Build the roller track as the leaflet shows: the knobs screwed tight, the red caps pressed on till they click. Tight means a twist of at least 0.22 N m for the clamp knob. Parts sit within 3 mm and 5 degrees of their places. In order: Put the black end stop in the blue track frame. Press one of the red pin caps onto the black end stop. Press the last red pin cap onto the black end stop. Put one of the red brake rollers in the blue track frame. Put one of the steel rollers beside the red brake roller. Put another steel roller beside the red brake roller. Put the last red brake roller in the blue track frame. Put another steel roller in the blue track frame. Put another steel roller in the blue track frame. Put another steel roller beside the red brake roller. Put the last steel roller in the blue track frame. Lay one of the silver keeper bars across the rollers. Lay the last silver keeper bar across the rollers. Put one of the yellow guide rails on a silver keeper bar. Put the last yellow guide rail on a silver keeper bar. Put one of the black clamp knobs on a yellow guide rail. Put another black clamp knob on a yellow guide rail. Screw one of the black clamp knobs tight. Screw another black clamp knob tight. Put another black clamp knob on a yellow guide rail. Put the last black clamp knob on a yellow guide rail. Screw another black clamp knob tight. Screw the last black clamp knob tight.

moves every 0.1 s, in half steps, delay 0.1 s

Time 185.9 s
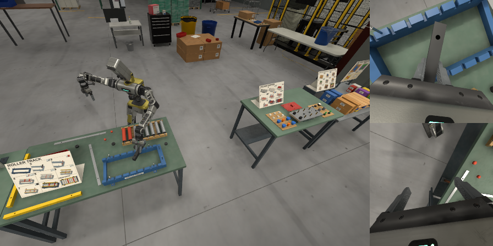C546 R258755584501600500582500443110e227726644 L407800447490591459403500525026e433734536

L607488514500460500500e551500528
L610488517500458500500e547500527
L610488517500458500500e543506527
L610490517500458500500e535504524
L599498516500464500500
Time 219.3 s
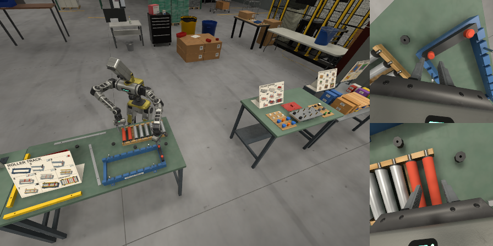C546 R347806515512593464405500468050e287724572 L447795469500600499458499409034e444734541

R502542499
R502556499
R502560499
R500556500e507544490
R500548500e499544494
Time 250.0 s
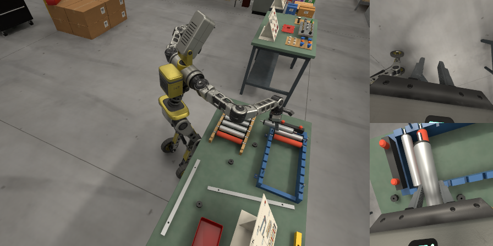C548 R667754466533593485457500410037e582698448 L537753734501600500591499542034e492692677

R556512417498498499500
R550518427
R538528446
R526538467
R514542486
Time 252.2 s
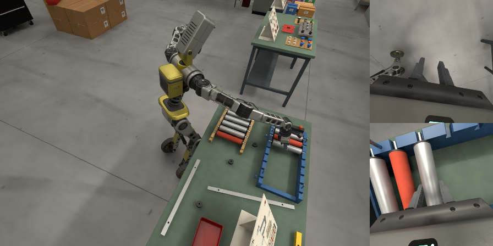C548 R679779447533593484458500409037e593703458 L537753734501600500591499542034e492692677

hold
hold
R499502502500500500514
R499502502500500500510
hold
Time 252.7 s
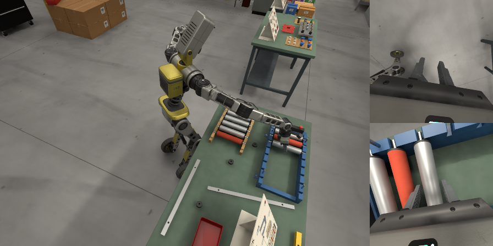C548 R679779448534593484458500409047e593703458 L536753734501600500591499542034e492692677

hold
R501500498
hold
hold
hold
R500482500
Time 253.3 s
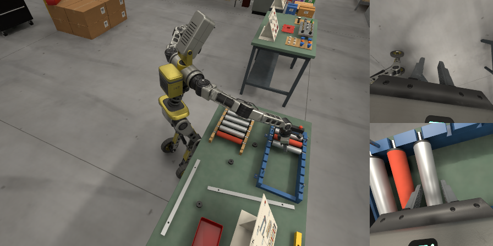C548 R679779448534593484458500409047e593703458 L536753734501600500591499542034e492692677

R500460500
R498440499
R500426500
R500418500
R500416500
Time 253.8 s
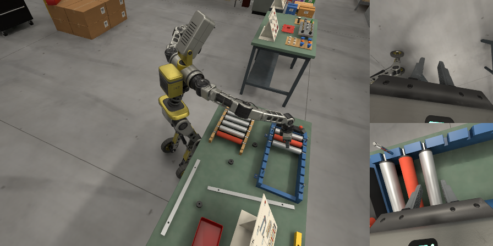C548 R679767447534593484458500409047e590699455 L536753734501600500591499542034e492692677

R500428500
R500446500
R500470500
hold
hold
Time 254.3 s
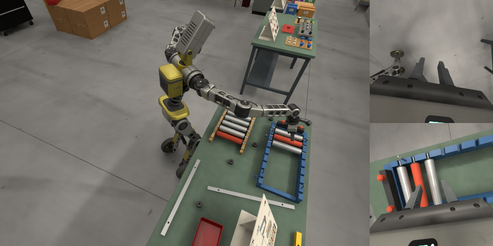C548 R679749448534593484458500409047e588696454 L536753734501600500591499542034e492692677

hold
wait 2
B496500506
B489500516
B482500527
R497498501 L494500500 B475499538
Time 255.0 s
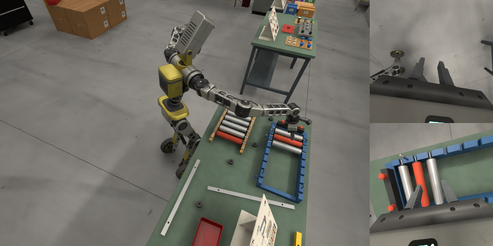C548 R679750452534593485461500408047e589696456 L528753733500600500589500545034e483692674

R501500503 L496500500 B469498547
B463498556
R500498500 L498498499 B458498563
B455497569
B452497573
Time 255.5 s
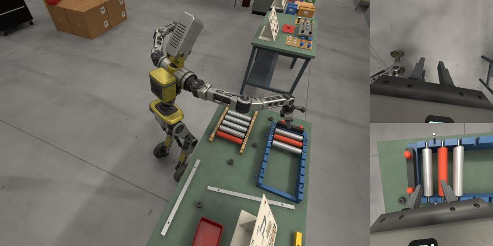C548 R679750481536593493481500402047e590696467 L472753724500600500578499562034e437692655

R500500500 B451497575
R499500502500498500500 B450496576
L500500500 B450496575
B452497573
B455497569
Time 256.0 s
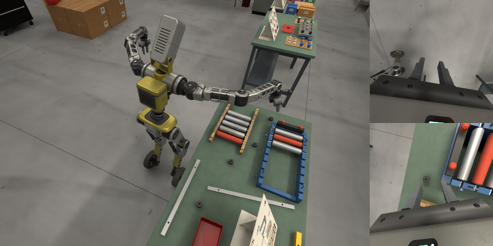C548 R669750520537593504511500401047e588696480 L400753693501600501557499582034e387692617

R500500500 B459497563
B464498556
R503502497 B469499547
B475499538
L504500501 B482499528
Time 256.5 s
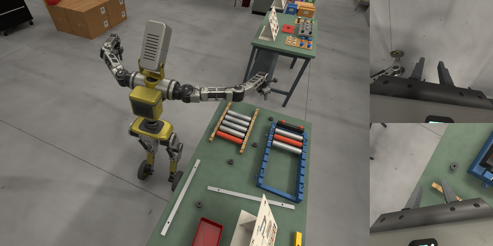C548 R654749546535593512532500405047e584696489 L354753656501600501538499593034e360692582

R501502498 B489500517
R501502498 L505500504
R501500498502502501500
hold
R500500500500500500500
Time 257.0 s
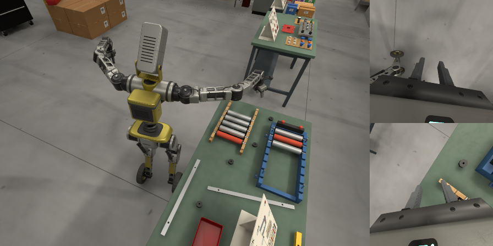C548 R651750550535593513536500407047e584696489 L347753648500600501534499594034e357692577

hold
hold
hold
B499500498
B492500489
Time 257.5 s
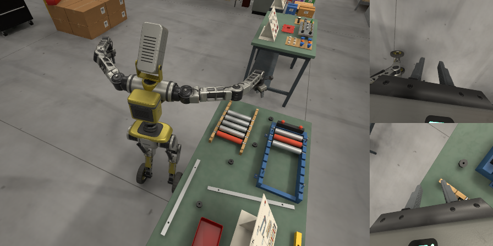C548 R651749549535593513536500407047e583696489 L348753648500600501534499594034e357692577

B480500473
R501500492 L503496499 B468501456
B460502444
R500498496 L503498499 B456503438
R500498500 B456503438
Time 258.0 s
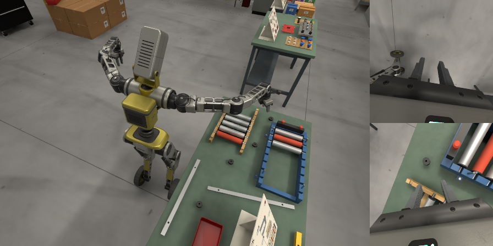C548 R652750497536593507519500402047e575696449 L371753648500600500549499587034e368692576

B460502445
B469501457
B481501472
R500500506 L499504504
R501500509 L497504503
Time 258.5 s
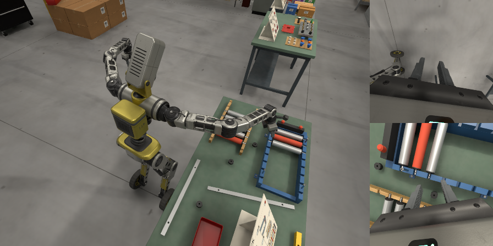C548 R646749455537593503505501400047e563696419 L388752644500600501561499579034e375692573

hold
hold
hold
hold
hold
hold
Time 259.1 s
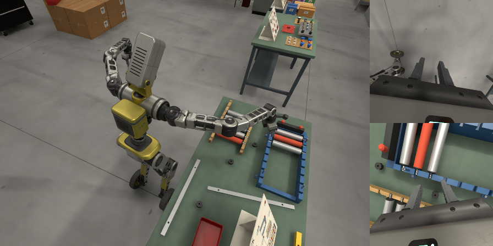C548 R647750457537593502505500400047e563696420 L388753644500600501561499579034e375692573

B501500499
B505500492
B513500479
R503502499 L504500501 B521499465
R503502499 B529499454
